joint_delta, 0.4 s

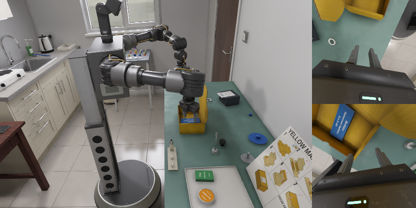R joints 89 34 -106 115 -68 -13 131, 474 -196 131, 11 11 -99, 62 -79 -2, 66. L joints 96 26 -103 104 -72 0 67, 524 154 199, 7 -10 -99, -98 18 -9, 30. Torso joints 809. Base. Camera 169 -1180 829, 9 86 -50, 99 -14 -7

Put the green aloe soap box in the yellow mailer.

R501715492531547561011500 L500500500499500500499500 B500500500
